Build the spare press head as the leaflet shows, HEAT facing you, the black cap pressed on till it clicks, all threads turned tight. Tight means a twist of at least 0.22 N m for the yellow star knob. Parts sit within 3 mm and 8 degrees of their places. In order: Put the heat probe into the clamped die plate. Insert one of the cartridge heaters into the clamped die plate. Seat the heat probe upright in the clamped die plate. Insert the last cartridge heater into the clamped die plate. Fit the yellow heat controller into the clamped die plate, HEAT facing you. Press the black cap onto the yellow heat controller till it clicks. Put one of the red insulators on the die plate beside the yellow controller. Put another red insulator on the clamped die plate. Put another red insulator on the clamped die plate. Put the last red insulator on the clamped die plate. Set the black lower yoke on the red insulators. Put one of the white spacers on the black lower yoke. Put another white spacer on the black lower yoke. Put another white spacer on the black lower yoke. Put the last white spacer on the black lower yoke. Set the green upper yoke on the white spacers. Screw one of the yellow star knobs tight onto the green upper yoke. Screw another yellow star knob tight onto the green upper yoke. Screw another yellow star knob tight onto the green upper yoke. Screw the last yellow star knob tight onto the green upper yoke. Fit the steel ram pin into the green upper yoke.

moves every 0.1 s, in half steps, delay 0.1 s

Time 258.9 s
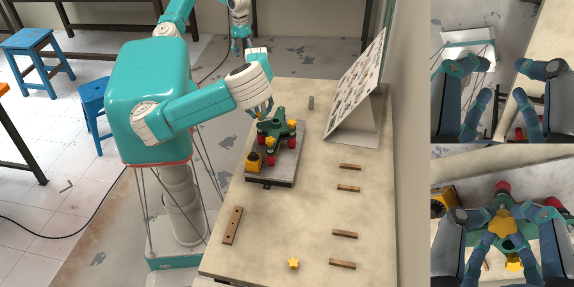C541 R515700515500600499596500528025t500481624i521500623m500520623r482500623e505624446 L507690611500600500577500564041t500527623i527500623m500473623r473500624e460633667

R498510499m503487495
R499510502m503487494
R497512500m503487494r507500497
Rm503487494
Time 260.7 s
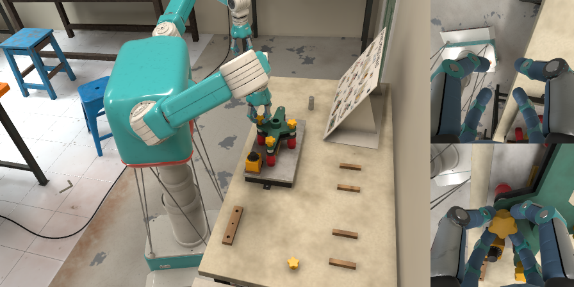C541 R515703515500600500550500413025t500481623i521500623m500520624r482500623e502617451 L507690611500600500577500564041t500527623i527500623m500473623r473500624e460633667

Rt501509496m504487495
Rt501510495m504487494
Rt501510495m504486494
Rm504486494r507500497
R496494499t501507497i489500496m503490496r505500498
R488498493t500502499i496500499m501496499r502500499
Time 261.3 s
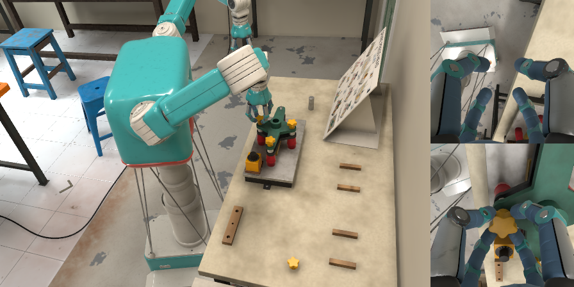C541 R515703515500600500545500411025t500481623i521500623m500520624r481500623e502617451 L507690611500600500577500564041t500527623i527500623m500473623r473500624e460633667

R481502485t500499500i501500500m500501500r499500500
R484504475t500498500i501500499m500502500r497500500
R500504470t500496500i499500498m500505500r495500500
R527502488t500496500i497500498m500505500r496500500
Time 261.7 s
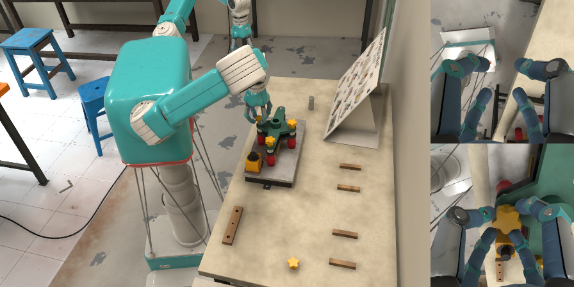C541 R513703513501600500545500411026t500480623i530500625m500520624r481500622e501616449 L507690612500600499577500564041t500527623i527500623m500473623r473500624e460633667

R545500514i498500499
R527500541i498500500
R492500550t500506498
R458498528t500503499
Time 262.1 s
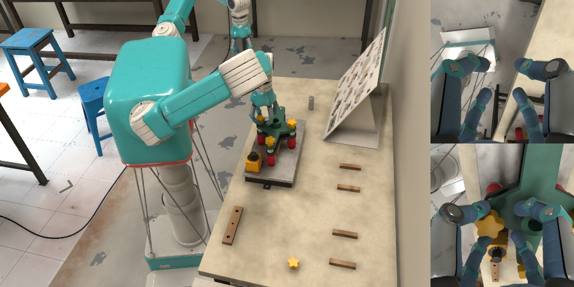C541 R519704515500600499545499411037t500474624i526500623m500524624r473500624e503619451 L507690611500600500577500564041t500527623i527500623m500473623r473500624e460633667

R448498493t500501500r509500498
R472500458r505500499e487486465
R507500448t500499500m500493498r502500500e491496456
R538500473m500496499r500500501
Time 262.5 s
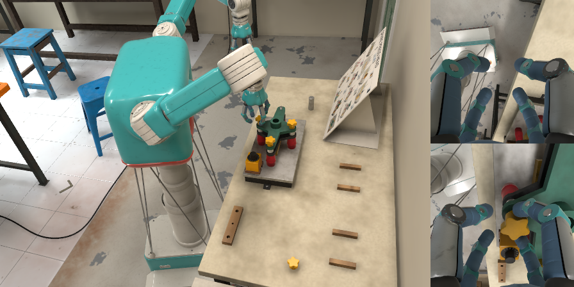C541 R512704515500600500545500411038t500477623i527500624m500528624r478500623e502616451 L507690611500600500577500564041t500527623i527500623m500473623r473500624e460633667

R550500508i495500499m500499500r499500500
R528500539
R492500550t500506499
R458498528r505500499
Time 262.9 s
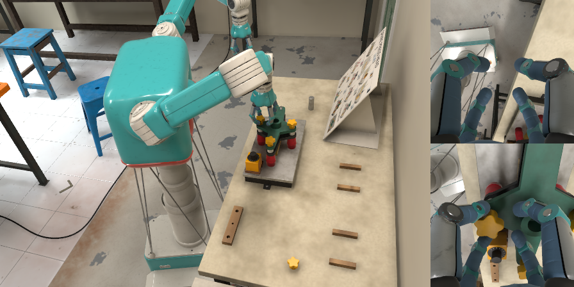C541 R519704515500600499545499411037t500474624i525500623m500525624r472500624e503619451 L507690611500600500577500564041t500527623i527500623m500473623r473500624e460633667

R449496494t500501500r509500498
R472498458
R504498448t500499500m500493498r502500499e491496456
R538500473m500496499e501508478
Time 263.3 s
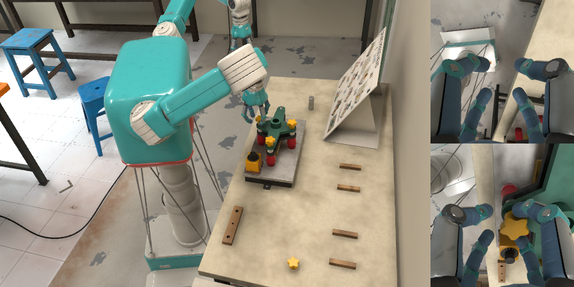C541 R512704515500600500545500411037t500477623i526500624m500528625r477500623e502617451 L507690611500600500577500564041t500527623i527500623m500473623r473500624e460633667

R548500509m500499499r499500500e512516511
R528500539e514512538
R492500550t500506499e508500546
R460498530m500501501e496488525
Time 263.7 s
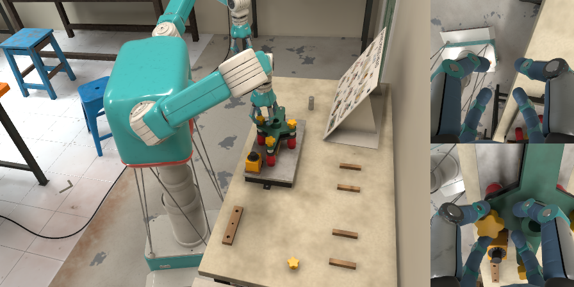C541 R519704515500600499545499411037t500474624i524500624m500524623r473500623e503618451 L507690611500600500577500564041t500527623i527500623m500473623r473500624e460633667

R449498494t500501500r508500499
R472498458r505500499
R506498449t500499500m500494499r502500500
R538498473
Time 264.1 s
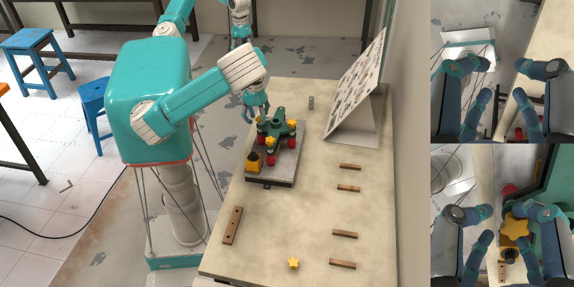C541 R512704515500600500545500411037t500477623i526500624m500528625r477500623e502616451 L507690612500600499577500564041t500527623i527500623m500473623r473500624e460633667

R548500509r499500500
R528500539
R492500550t500506499
R460498530t500503499r504500499e495486526
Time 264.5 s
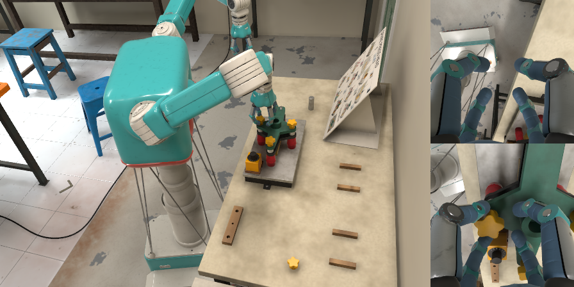C541 R519704515500600499545499411037t500474624i524500624m500525624r473500624e503619451 L507690611500600500577500564041t500527623i527500623m500473623r473500624e460633667

R449496494r508500498e486478495
R470498460m500498499e487486465
R503498450t500499500m500494498r502500500e492500454
R538500473i498500499m500497499e504512475
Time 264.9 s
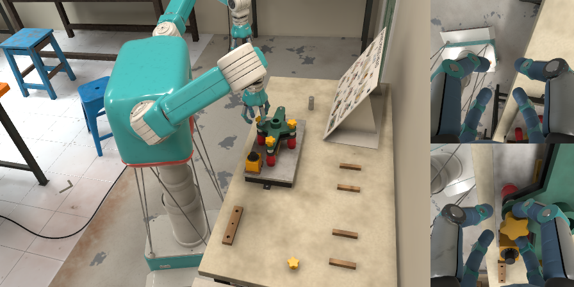C541 R512704515500600500545500411037t500477623i526500624m500527625r477500623e502616451 L507690611500600499577500564041t500527623i527500623m500473623r473500624e460633667

R550500508i494500498e513518510
R528498539i497500499m500500501e513512535
R492500550t500506499i499500500m500501500e508502546
R460498530r504500499e496488525
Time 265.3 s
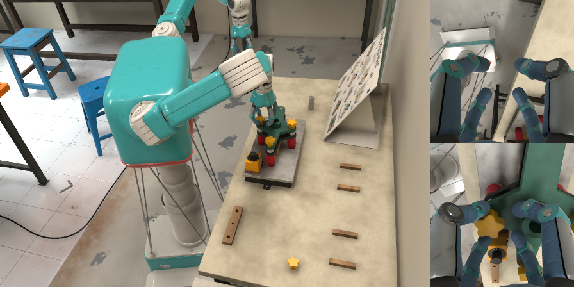C541 R518705515500600499545499411037t500474624i524500623m500524624r473500624e503619451 L507690611500600500577500564041t500527623i527500623m500473623r473500624e460633667

R451496495t500501500r508500498e488482493
R472498461m500497499e488488463
R506498449m500494499r501500499e494500455
R538498473e504512475
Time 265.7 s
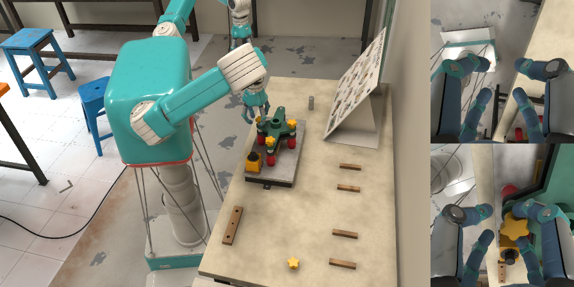C541 R512705515500600500545500411037t500477623i526500624m500528624r478500623e502616451 L507690611500600500577500564041t500527623i527500623m500473623r473500624e460633667

R550500508m500499500r499500500e513518510
R528500539e513512535
R492500550t500506498e508500546
R460496530t500503499r505500499e496488525
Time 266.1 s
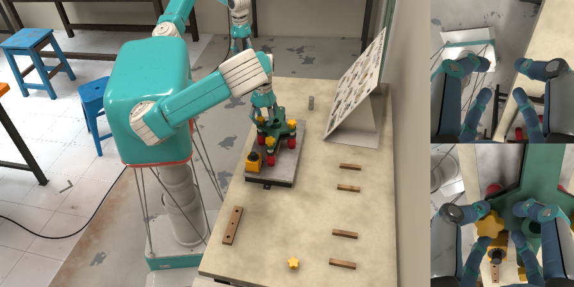C541 R519705515500600499545499411037t500474624i525500624m500525624r473500624e503619452 L507690611500600500577500564041t500527623i527500623m500473623r473500624e460633667

R448496496t500501500r508500498e488482493
R470498460r505500499e488488463
R503498450t500499500m500494498r502500500e492498454
R526498469r500500501e501506473
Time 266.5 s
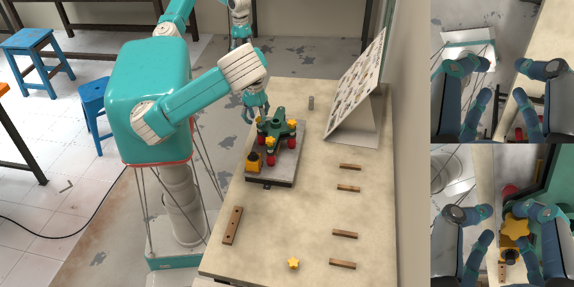C541 R512705515500600500545500411037t500477623i527500624m500528624r477500623e502616452 L507690612500600500577500564041t500527623i527500623m500473623r473500624e460633667

R526500499i494500498m500499500r499500500e506510499
R513498520i495500499e507506518
R502498524t500504499i498500499e504502521
R496498515i500500501e502498514
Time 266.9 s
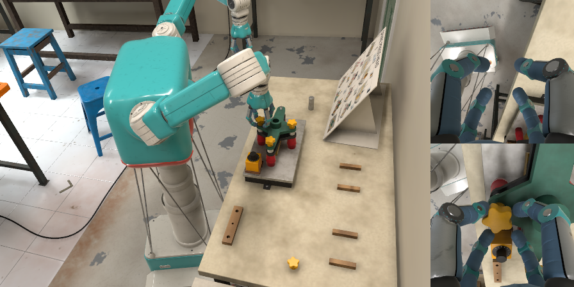C541 R515705513500600500545500411037t500474624i524500623m500525624r477500623e502618450 L506690611500600500577500564041t500527623i527500623m500473623r473500624e460633667

Ri501500500
Rt500499500
Rt500499500m500499499
Rt500504500i495500500m500494499r503500500
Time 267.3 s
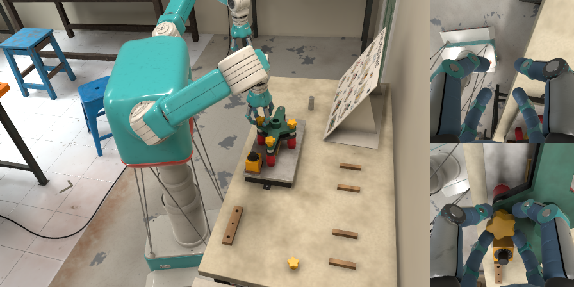C541 R515705515500600500545500411035t500476623i524500623m500525624r477500623e502617452 L507690611500600500577500564041t500527623i527500623m500473623r473500624e460633667

Rt500505500m500493499r504500500
Rt500505500i495500500
Rt500501500m500500499r504500501
Rt500504498i493500497m500493497r505500498
Rt500513494i482500491m500481491r516500492
Rt500520489i472500483m500471484r526500484
Rt500521488i470500481m500469481r528500482
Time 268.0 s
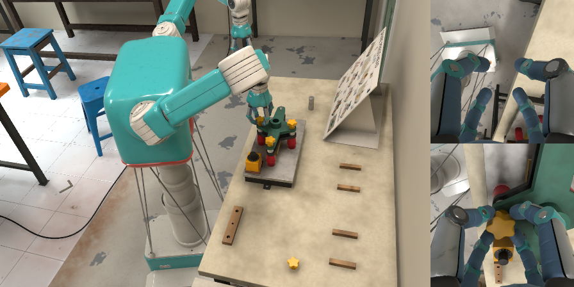C541 R515705515500600500545500411027t500481623i520500623m500521623r481500623e503617452 L507690611500600500577500564041t500527623i527500623m500473623r473500624e460633667

R499496502500506500500r526500483
R500496500500530500500t500519489i470500481r525500484
R500496500501558498500i470500482r524500485
R500496500501574498500
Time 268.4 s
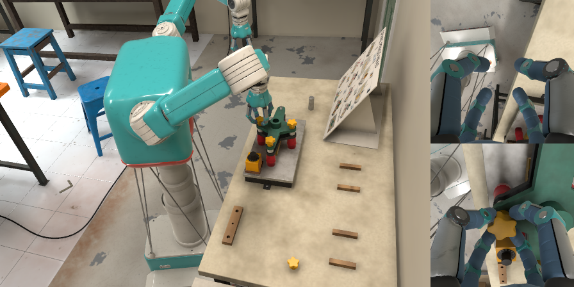C541 R515705515500600500537500407024t500483622i520500623m500520623r484500622e502617452 L507690611500600500577500564041t500527623i527500623m500473623r473500624e460633667

R500494500500576500500e486478515
R500496500500568500500t500513494i477501488m501476488r516501491
R500496500500560500500t500514493i475501486m501474486r518501490
R500496500502554501500t500516491i472501483m501472483r521501487
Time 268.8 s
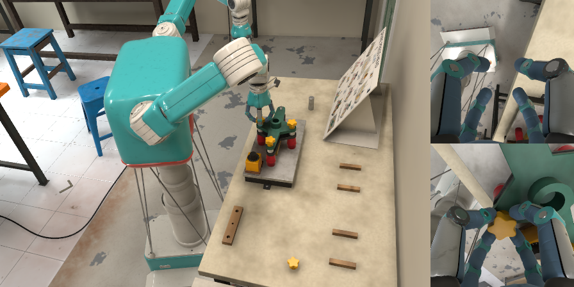C541 R515705515500600500485500401025t500483622i520500623m500521623r484500622e500613455 L507690611500600500577500564041t500527623i527500623m500473623r473500624e460633667

R500496500500554500500t500511494i477500487m500479488r516500491e489482514
R500494500500554500500t500511493i475500484m500478486r517500488
R500494500500554500500t500513492i472500482m500475484r520500487
R500494500500554500500
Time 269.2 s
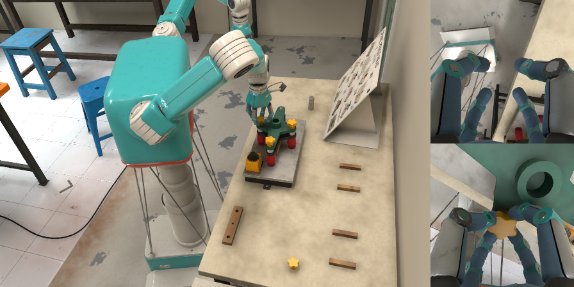C541 R515705515500600500448500415016t500487620i518500622m500517621r488500620e498610458 L507690612500600499577500564041t500527623i527500623m500473623r473500624e460633667

R500496500500554500500
R500496500500554500500
R500496497500554500500
R499496494500554500500e483482519
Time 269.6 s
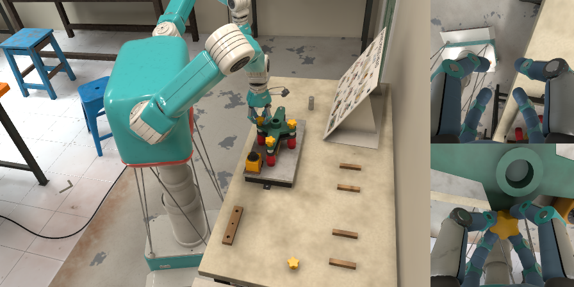C541 R515705516500600500419501442015t500487620i521500623m500516621r488500620e496607461 L507690612500600499577500564041t500527623i527500623m500473623r473500624e460633667

R499496494500556500500
R498496496499556502500i468500480m501476484r519500487
R496496495499554502500i467500480m501475484
R496496495500556500500m502475484
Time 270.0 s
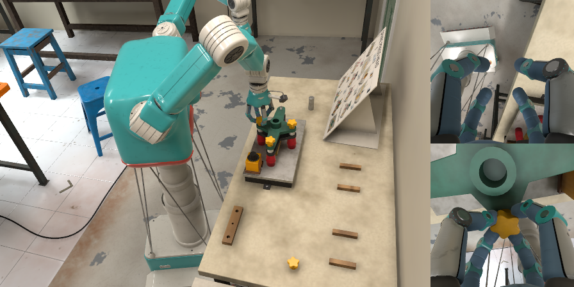C541 R515705516501600500403501478017t500486621i523500623m500517622r488500620e493604465 L507690612500600499577500564041t500527623i527500623m500473623r473500624e460633667

R496496495500554500500m502475484r519500487
R495496494499542502500i466500479m502475484
R494498495499528502500m502475484
R494498495499522502500t501514491m503475484
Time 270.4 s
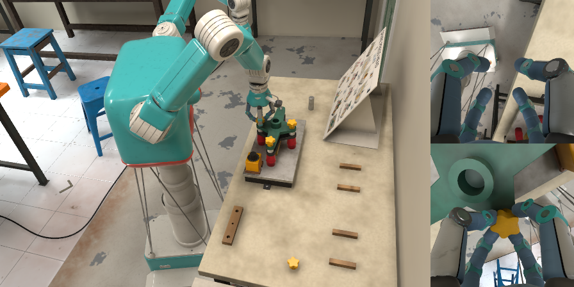C541 R516705516501600500401501512018t500486621i523500624m500517622r487500620e490601469 L507690612500600499577500564041t500527623i527500623m500473623r473500624e460633667

R498496499500496500500t501514491m503475484
Rt501514491m503475484
Rt501514491m504475484
Rt501514491m504475484r518500488
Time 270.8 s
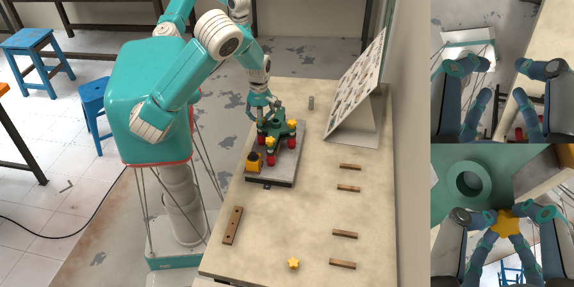C541 R516705516501600500401501514018t500486621i523500624m500517622r488500620e490601469 L507690611500600500577500564041t500527623i527500623m500473623r473500624e460633667

Rt501514491i465500478m504475484
Rt501509495i475500488m502483491r512500493
Rt500502499i494500498m501496498r503500498
R497494498t500499500i501500500m500501500r499500500
R497494498t500498500i502500500m500502500r498500500
R497492498t500497500i502500500m500503500r497500500
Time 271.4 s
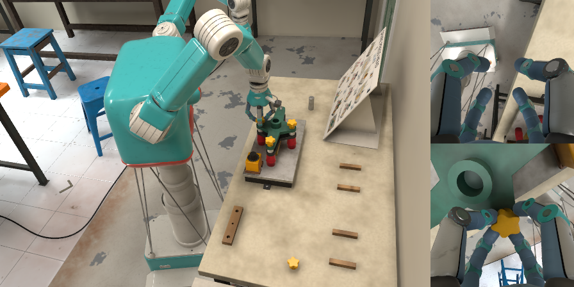C541 R516705516501600500401501515021t500485621i526500624m500519622r486500620e490601469 L507690612500600499577500564041t500527623i527500623m500473623r473500624e460633667

R497490498t500494500i504500499m500505499r493500500
R497484498500498500500t500490501i504500499m500507500r490500502
R499464494500496500500t500489501i501500499m500507500r490500502
R499448482500492500500t500494501i499500500m500504501r493500502
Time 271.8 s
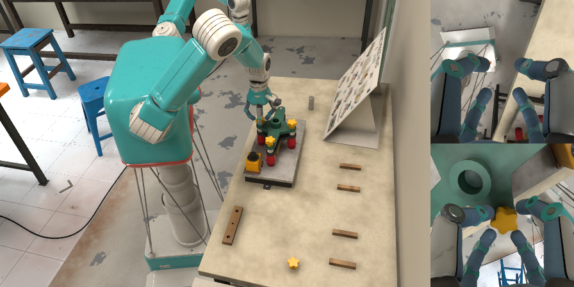C541 R516702515501600500401501514034t500477622i529500623m500525622r479500621e489600468 L507690611500600500577500564041t500527623i527500623m500473623r473500624e460633667

R502446451500486500500t500498501i498500500r496500501
R505458418500480500500
R508480390500478500500r498500501e487504385
R509502376500476500500e495528365
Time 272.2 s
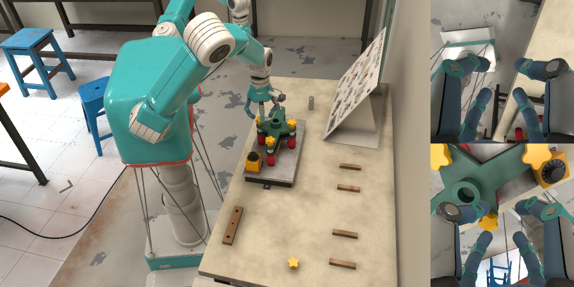C541 R517693503501600500400501502041t500473623i528500623m500528623r474500623e485597455 L507690611500600499577500564041t500527623i527500623m500473623r473500624e460633667

R510516372500474500500e497556352
R510524372500474500500e489570356
R509530373500476500500e478576367
R509532376500476500500e466576383
